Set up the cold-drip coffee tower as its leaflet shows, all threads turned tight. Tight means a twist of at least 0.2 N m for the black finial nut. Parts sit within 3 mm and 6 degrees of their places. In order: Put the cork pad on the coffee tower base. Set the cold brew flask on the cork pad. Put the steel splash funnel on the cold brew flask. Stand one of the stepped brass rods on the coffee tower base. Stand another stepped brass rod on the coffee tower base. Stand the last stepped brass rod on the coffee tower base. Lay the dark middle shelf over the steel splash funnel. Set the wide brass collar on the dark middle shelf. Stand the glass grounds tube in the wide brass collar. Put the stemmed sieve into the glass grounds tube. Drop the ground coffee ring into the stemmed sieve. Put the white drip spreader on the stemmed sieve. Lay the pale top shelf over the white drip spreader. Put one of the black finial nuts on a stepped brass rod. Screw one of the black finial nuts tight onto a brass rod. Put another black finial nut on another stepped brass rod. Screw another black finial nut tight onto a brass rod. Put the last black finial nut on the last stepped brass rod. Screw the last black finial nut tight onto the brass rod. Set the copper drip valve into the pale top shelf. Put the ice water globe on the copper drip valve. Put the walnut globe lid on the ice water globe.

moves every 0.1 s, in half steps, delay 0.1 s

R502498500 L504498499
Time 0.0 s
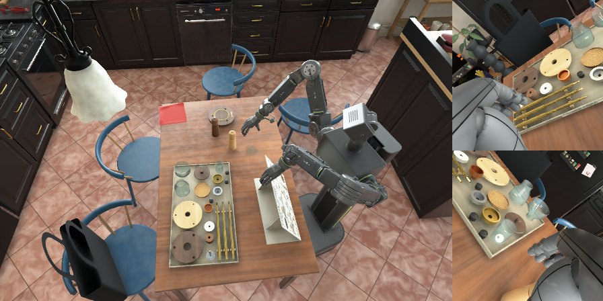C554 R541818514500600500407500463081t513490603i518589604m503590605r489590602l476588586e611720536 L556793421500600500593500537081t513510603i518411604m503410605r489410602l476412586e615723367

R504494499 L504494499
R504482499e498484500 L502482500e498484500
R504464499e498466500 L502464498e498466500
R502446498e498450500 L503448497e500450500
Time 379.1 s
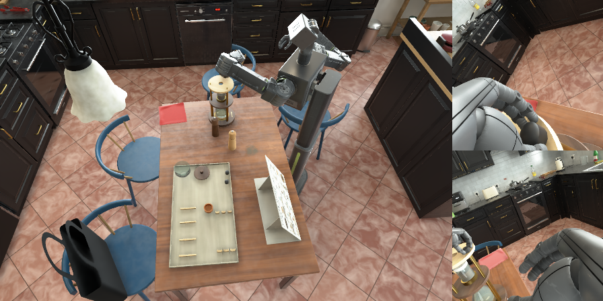C554 R597767657447550432421500562027t513520605i518559606m503559606r489560602l477561592e690774625 L500792616500600500588500452022t513479605i520444605m505445606r492466555l482467550e503714538

Lt500499499i500501500m500501499
Lt500490498i499503499m500506498r500500499l500500499
Lt501482495i499505498m500510497r500500497l501500498
L502498498500504500500t501485496m500508497
L502498496500518500500t502484495i499506498m500509496l501500498
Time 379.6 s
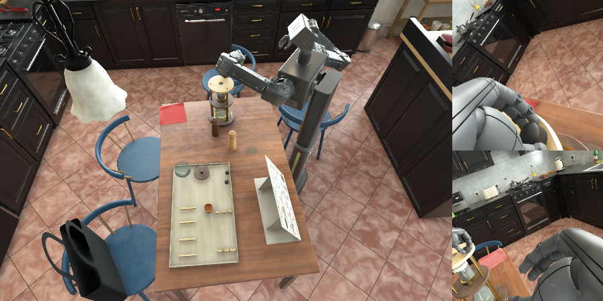C554 R597767657447550432421500562027t513520605i518559606m503559606r489560602l477561592e690774625 L500792616500600500588500452019t513477604i520447605m505445605r492466554l482467549e503714538

L500498496500532500500r500500498l501500498
L500498496502542500500r500500498
L500498496502546500500t500485495r500500498l500500498e490498470
L502498496502548500500
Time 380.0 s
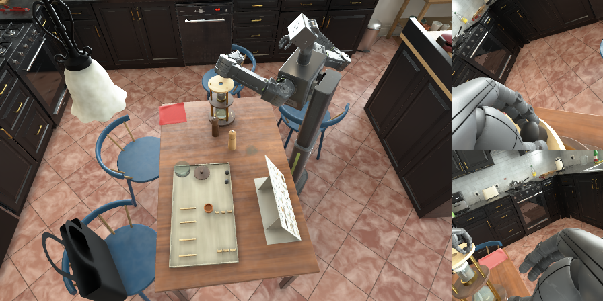C554 R597767657447550432421500562027t513520605i518559606m503559606r489560602l477561592e690774625 L500792616500600499579500439018t515476604i520447605m506446605r492466552l483467547e501715535

L502498496500546500500t497485496m499508497r500500498l500500498
L502498498500532500500
hold
Lt496484495i499507498m500509497r500499498l500499499
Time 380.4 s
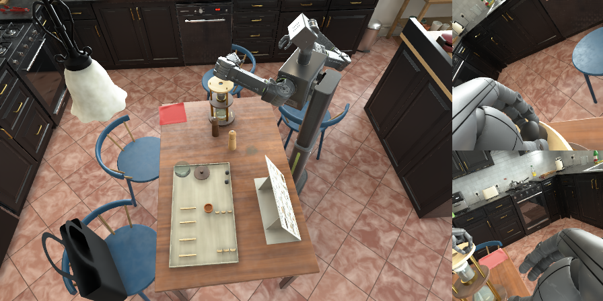C554 R597767657447550432421500562027t513520605i518559606m503559606r489560602l477561592e690774625 L500792616500600500561500421017t516476604i520447605m505446605r492466550l483467545e500714531

L500498496t496481493i499509497m500510496
Lt496479492i499510497m500511496
L500498496500502500500m500511495r499499499l500499499
L500498496500512500500i498509497
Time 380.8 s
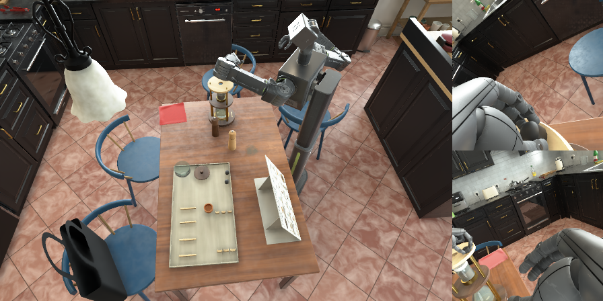C554 R597767657447550432421500562027t513520605i518559606m503559606r489560602l477561592e690774625 L500792616500600500559500419016t516475604i520447605m504446605r492465548l482466544e500714530

L500498496500520500500t496480492
L500498496502518500500
hold
hold
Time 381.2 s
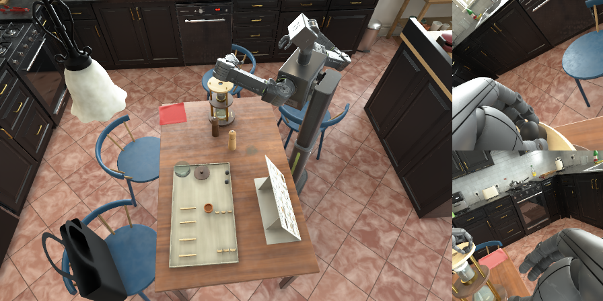C554 R597767657447550432421500562027t513520605i518559606m503559606r489560602l477561592e690774625 L500792616500600500552500414016t516475604i520447605m504446605r491465547l482466543e499715529

L502498498500502500500t494480493r500499499l500499500
hold
hold
L500498496500510500500
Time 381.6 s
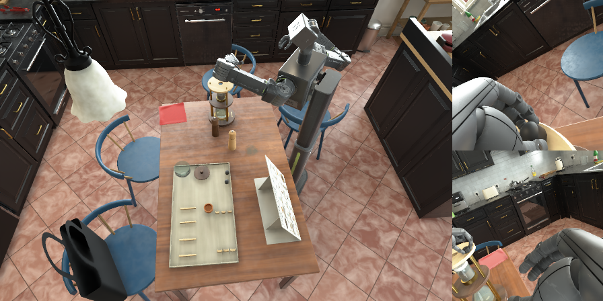C554 R597767657447550432421500562027t513520605i518559606m503559606r489560602l477561592e690774625 L500792616500600500551500414016t515476604i520447605m504446605r491464547l482465543e499715529

L500498496500518500500
L500498496500518500500
Lt494480492
hold
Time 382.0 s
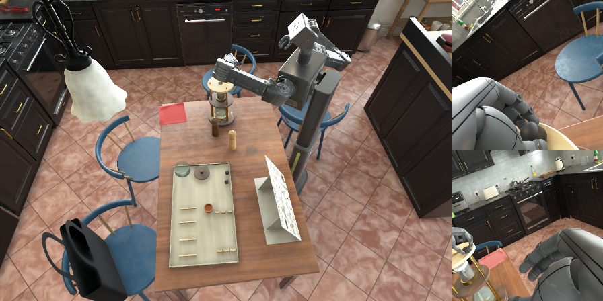C554 R597767657447550432421500562027t513520605i518559606m503559606r489560602l477561592e690774625 L500792616500600500544500410016t515476604i520447605m504446605r491464547l482465543e499715528

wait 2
Lt496490497i500504499m501506498
L500498496500498500500t500500501i500501500m500501500
L500498496500496500500t500501500i500499500m500499500
L500498496500490500500t500501500i500498500m499498500
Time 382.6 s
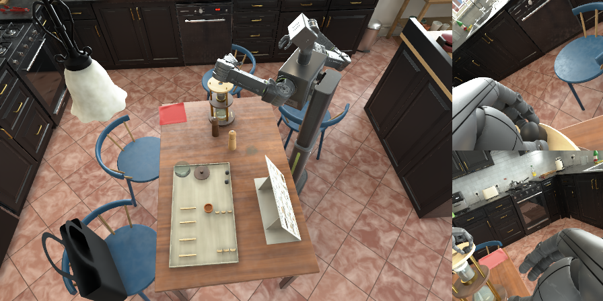C554 R597767657447550432421500562027t513520605i518559606m503559606r489560602l477561592e690774625 L500792616500600500544500410018t516477605i520447605m505446605r491464547l482465543e499715528

L500498496500478500500t499501499i500497500m500497500e504498512
L500498498500464500500t499502500i500497500m500497500
L502500498500448500500t498504500i500495500m500496500r500501503l500502502
L502500500500440500500m501497500l500501502e512496538
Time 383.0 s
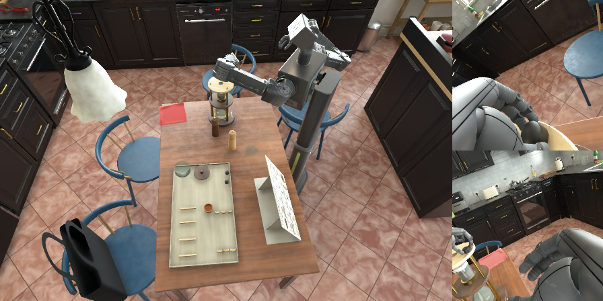C554 R597767657447550432421500562027t513520605i518559606m503559606r489560602l477561592e690774625 L500792616500600500557500418024t515479604i520444605m504443605r491464547l482465543e499715529

L502498498500452502500t498502500m501497500r500502506l501502505
L500498498500474502500r500500503l501501503
Li500499500r500500503
Lr500500502l500500501
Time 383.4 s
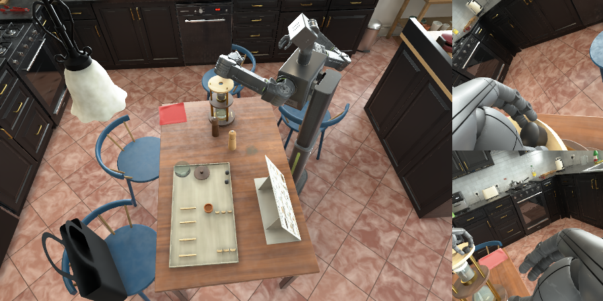C554 R598767657447550432421500562027t513520605i518559606m503559606r489560602l477561592e690774625 L500792616500600500576500435030t513482605i520440605m505439605r491465552l482467547e501714534

Ll500500501
Lr500500502l500500501
L502498498500508500500l500500501
L502498496502514500500r500500501l500500501
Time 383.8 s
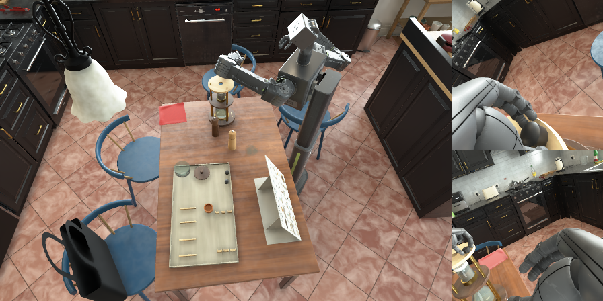C554 R597767657447550432421500562027t513520605i518559606m503559606r489560602l477561592e690774625 L500792616500600499576500435030t513482605i520439605m505439605r491465554l482467548e501714534

L500498496r500501501l500500501
L500498496502508500500
Ll501500501
hold
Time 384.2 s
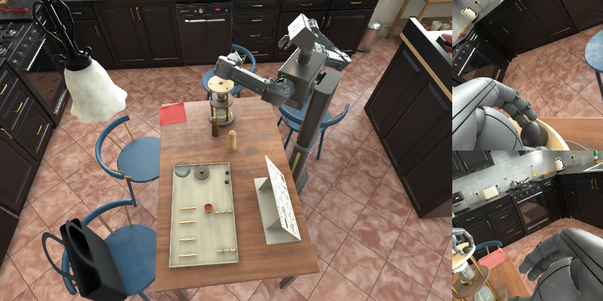C554 R597767657447550432421500562027t513520605i518559606m503559606r489560602l477561592e690774625 L500792616500600500571500430030t513482605i520439605m505439605r491466555l482467549e500714533

hold
Lt500495500i500505500m500505500
Li500510500
Lt500495500i500507500m500505500
Lt499500500i500505500m500505500
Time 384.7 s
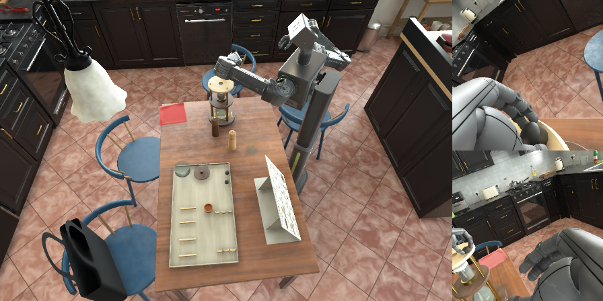C554 R597767657447550432421500562027t513520605i518559606m503559606r489560602l477561592e690774625 L500792616500600500571500430022t513479605i520445605m505443605r492466556l482467550e500715533

Li500499500m500505500
Lt500494498i499503499m500502499
Lt501483496i499507498m500505498r500500498l500500498
Lt502481494i499509497m500506496
L500500496500506500500t502483495r500500497
L500498496500518500500t502483495i498509498m500508497l501500498
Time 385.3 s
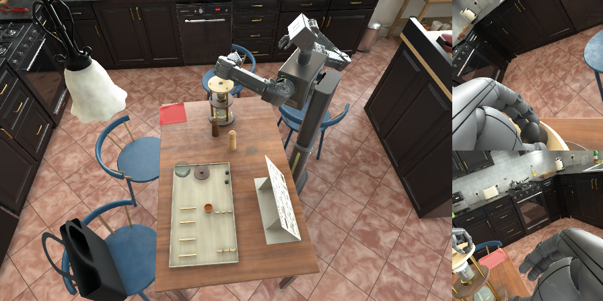C554 R597767657447550432421500562027t513520605i518559606m503559606r489560602l477561592e690774625 L500792616500600500571500430018t513477604i520447605m505445605r492466554l482467549e500715533

L500498496500530500500r500500498
L500498496500536500500r500500498l501500498
L500498496500538500500t500482495i499509497m499508497r500500498l500500498
L500498496500538500500t499480493i499511496m499509496r500500498e498496484
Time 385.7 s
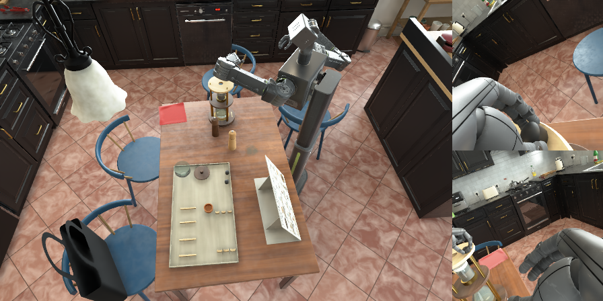C554 R597767657447550432421500562027t513520605i518559606m503559606r489560602l477561592e690774625 L500792616500600500560500420018t515477604i520447606m506446605r492466552l483467547e499715530

L502498496500538500500t498479493r500500498l500500498
L502498496500538500500t498477492i498512496m500510496r500500498
L500498496502532500500r500499498l500499498
Li497512495
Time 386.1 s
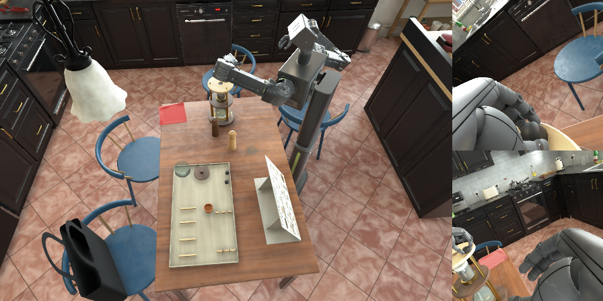C554 R597767657447550432421500562027t513520605i518559606m503559606r489560602l477561592e690774625 L500792616500600500541500409016t517476604i521448605m504447605r492467549l482467544e499714527

Lt495478492r500499499
L502498498500502500500
hold
Lt493478491m500509496r500499499l500499500
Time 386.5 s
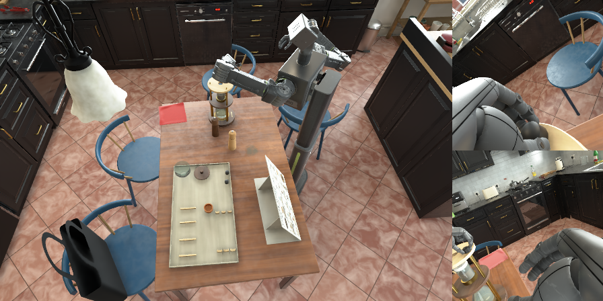C554 R597767657447550432421500562027t513520605i518559606m503559606r489560602l477561592e690774625 L500792616500600500533501406016t518475604i519447605m505447605r492466548l482466543e499715526

L500498496
L500498496500508500500
L500498496500518500500t493479491r499499499
L500498496500522500500
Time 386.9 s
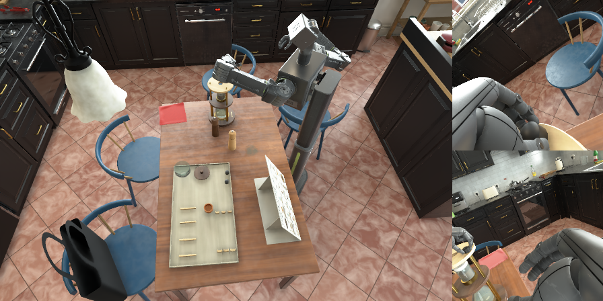C554 R597767657447550432421500562027t513520605i518559606m503559606r489560602l477561592e690774625 L500792616500600500531500405016t517475604i519447605m504447605r492465547l482465543e499715526

Lt492479491
hold
Lt491479492
hold
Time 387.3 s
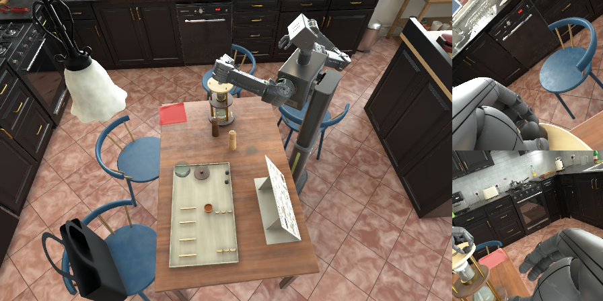C554 R597767657447550432421500562027t513520605i518559606m503559606r489560602l477561592e690774625 L500792616500600500523500403016t517475604i519447605m504447605r491464547l482465543e498715526

hold
L502498496500512500500t490479492i499513496
L502498496500520500500
L500498496500518500500
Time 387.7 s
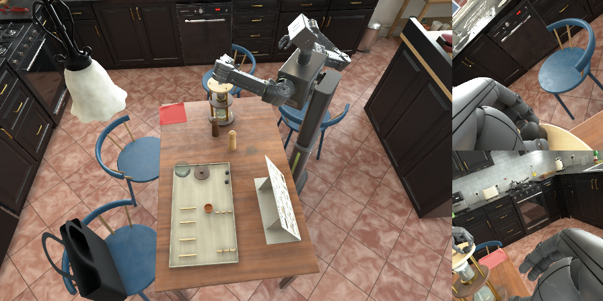C554 R598767657446550432421500562027t513520605i518559606m503559606r489560602l477561592e690774625 L500792616499600500520500402016t516476604i519448605m504447605r491464547l482465543e498715526

Lt490478491
hold
hold
hold
Lt494489496i499506498m501504498
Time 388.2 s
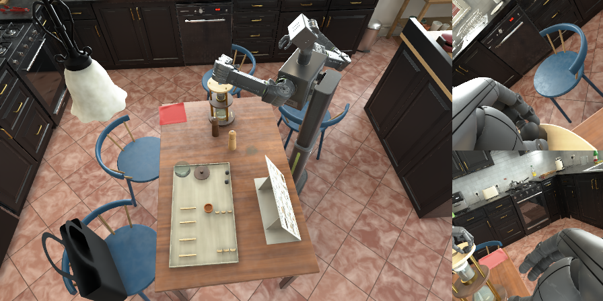C554 R598767657446550432421500562027t513520605i518559606m503559606r489560602l477561592e690774625 L500792616500600500515500401016t516476604i520448605m504447605r491464547l482465543e498716525

L500498496500500500500t501500500i500500501m500501500
L500498496500496500500t500501500i500499500m500499500
L500500496500490500500t499502500i500499500m500499500
L502500496500478500500t498502500i500498499m500498500
L502500496500462500500t498502500i500497500m500497500
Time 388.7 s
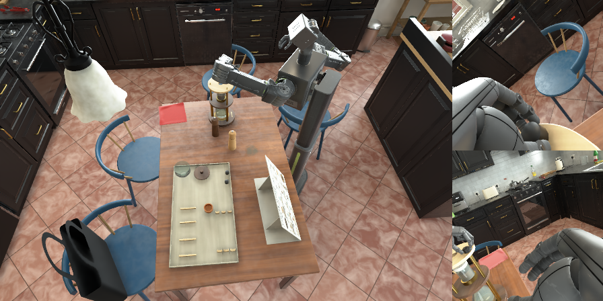C554 R597767657447550432421500562027t513520605i518559606m503559606r489560602l477561592e690774625 L500792616500600500517500402020t517478604i520446606m504446605r491464547l482465543e498715525

L502500496500432500500t498505500i500492499m500494500r500501503l500500501
L500498498500404500500t497503500i500494500l500502504
L500498500502384500500i500496500m501497500r500501506l500501503e518498564
L500498500502382502500
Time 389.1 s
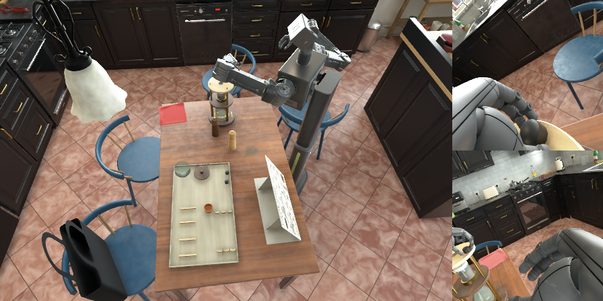C554 R597767657447550432421500562027t513520605i518559606m503559606r489560602l477561592e690774625 L500792615500600499550499414029t515482604i520440605m504440605r491465549l481466544e499715528

L502496500500416502500i500501500l501501503
L502498498500456502500r500500502
hold
Lr500500501l500500502
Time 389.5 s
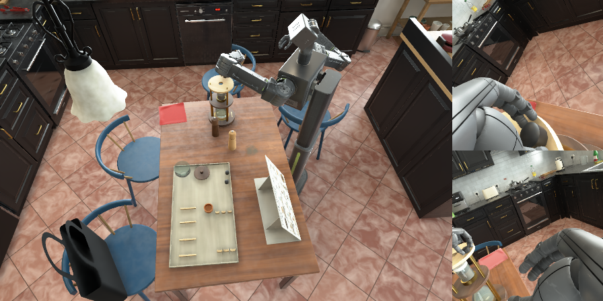C554 R598767658447550432421500562027t513520605i518559606m503559606r489560602l477561592e690774625 L500792616500600500588500452030t513482604i520439606m505440605r491465553l482467548e502715538

Lr500500501
hold
L502498498500492500500
L502498498500486500500r500501501
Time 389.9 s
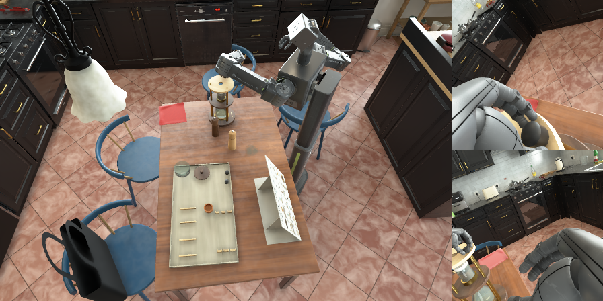C554 R597767657447550432421500562027t513520605i518559606m503559606r489560602l477561592e690774625 L500792616500600500588500453030t513482604i520440606m505440605r491466555l482467550e502715538

hold
hold
hold
hold
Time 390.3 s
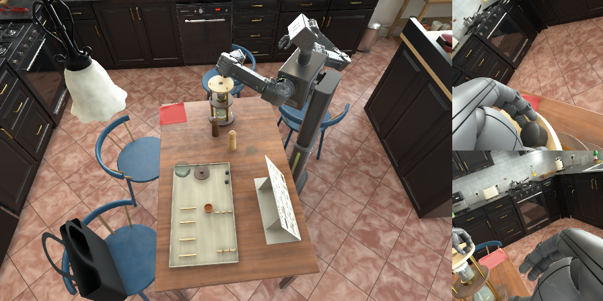C554 R597767657447550432421500562027t513520605i518559606m503559606r489560602l477561592e690774625 L500792616500600500591500459030t513482604i520440606m505440605r491466556l482467550e503715539

hold
Lt499495500i500506500m500505500
Lt499490500
Lt500495500i500506500
Lt500501500i500506500m500505500
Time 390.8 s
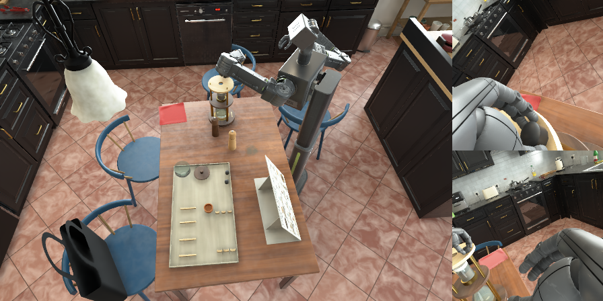C554 R597767657447550432421500562027t513520605i518559606m503559606r489560602l477561592e690774625 L500792616500600500591500459023t512479605i520444606m505443605r491466556l482467550e503715539

Lt500496499i499503499m500502499
Lt501484496i499506498m500506498r500500498l501500498
Lt503474491i498509496m500508496
Lt503473490i498511496m499510496r500500497
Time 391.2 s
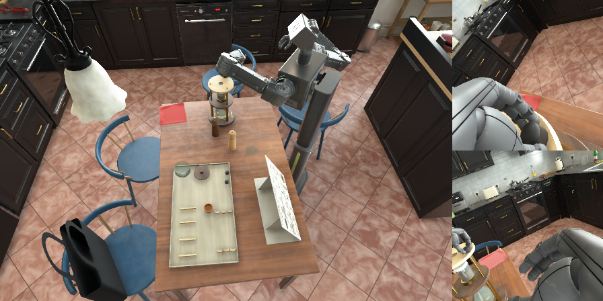C554 R597767657447550432421500562027t513520605i518559606m503559606r489560602l477561592e690774625 L500792616500600500591500459019t513478605i520447605m505445605r491466555l482467550e503715539

L502498498500508502500t502474490i498513496m499512495l501500498
L500498496500522500500r500500498
L500498496500534500500r500500498l501500498
L500498496500542500500r500500498l500500498e490496470
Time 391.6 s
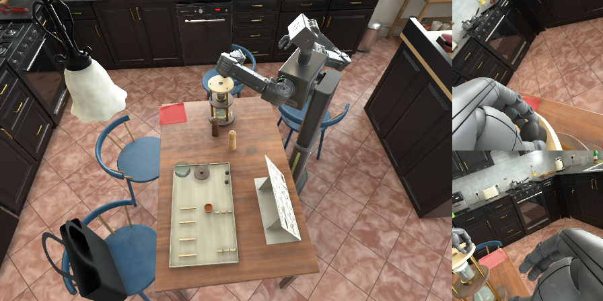C554 R598767657446550432421500562027t513520605i518559606m503559606r489560602l477561592e690774625 L500792616500600500589500455017t513476604i520447605m504446605r491467553l483467547e503715539

L500498496500546500500
L502498496500546500500i498513495r500500498l500500498
L502498496500538500500t497475490m500510496r500500498l500499498
L502498498502524500500
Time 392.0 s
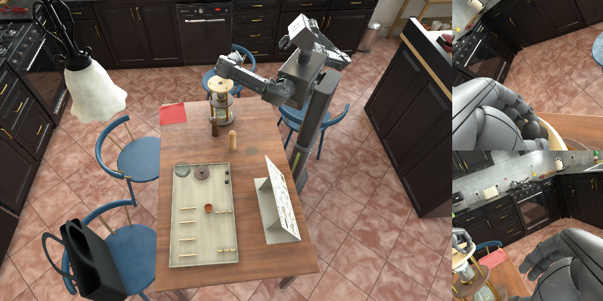C554 R597767657447550432421500562027t513520605i518559606m503559606r489560602l477561592e690774625 L500792616500600499575500433016t517476604i520446606m504447604r492467551l482467545e501715534

hold
Lt493475490i499514495m501509496r500499499l500499499
hold
Lt492475490r500499499
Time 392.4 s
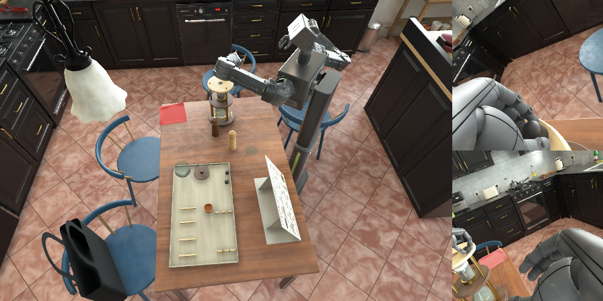C554 R597767657447550432421500562027t513520605i518559606m503559606r489560602l477561592e690774625 L500792616500600500567500426016t518475604i519446605m504448605r492467549l482466544e500715531

L500498496500508500500
L500498496500518500500t491475489m500509496r500499499l500499500
L502498496500522500500
L502498496500516500500t490475489r500499499
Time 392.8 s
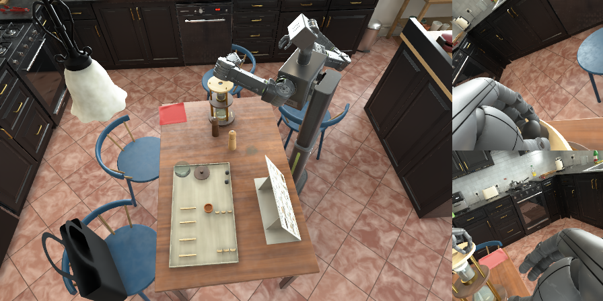C554 R597767657447550432421500562027t513520605i518559606m503559606r489560602l477561592e690774625 L500792616500600500565500424016t518476604i520446605m505447605r492466548l482465543e500715531

hold
hold
L500498498t489475489r500499500
hold
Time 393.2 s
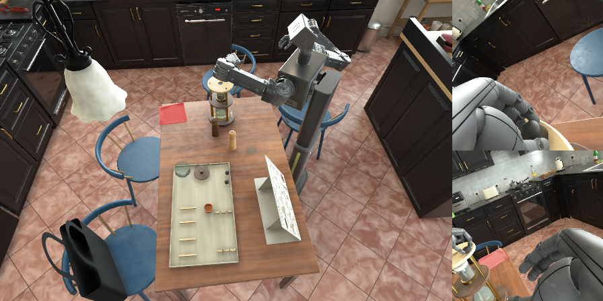C554 R597767657447550432421500562027t513520605i518559606m503559606r489560602l477561592e690774625 L500792616500600500560500420016t517475604i520446605m504447605r492465547l482465543e499715530

L500498496500508500500
L500498496500516500500e500494494
L500498496500520500500
hold
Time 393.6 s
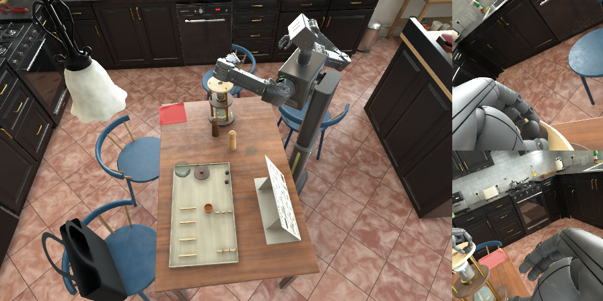C554 R598767657447550432421500562027t513520605i518559606m503559606r489560602l477561592e690774625 L500792616499600500557500418017t516476604i520446605m504447605r492464547l482465543e499715529

hold
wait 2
Lt495487496i499507498m501505498
L502500498500500500500t501500500i500501500m500501500
L502500498500498500500t500501500i500499500m500499500
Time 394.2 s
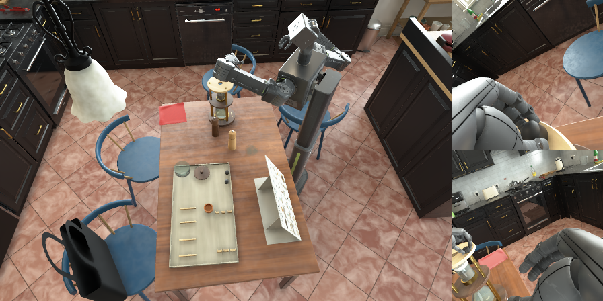C554 R597767657447550432421500562027t513520605i518559606m503559606r489560602l477561592e690774625 L500792616499600500553500415017t517476604i520446605m504447605r492464547l482465543e499715529

L502500498500492500500t499501500i500498500m500498500
L500498496500480500500t498501500i500498500m500497500
L500498496500464500500t498502500i500497500m500497500
L500498498502448500500t497505500i500495500m500494500r500500501l500502502e510498532
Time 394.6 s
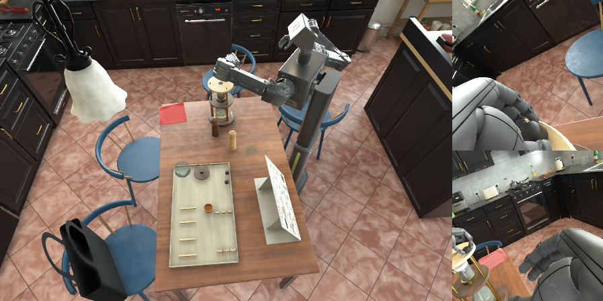C554 R597767657447550432421500562027t513520605i518559606m503559606r489560602l477561592e690774625 L500792616499600499557500418021t518478605i520444606m504445605r492464547l482465543e499715530

L500500498502438500500t496505500m500496500r500502505l500501502
L500498498500452500500t497503500m501497500r500501504l501502504
Lt498501500
Lr500502503l500500502
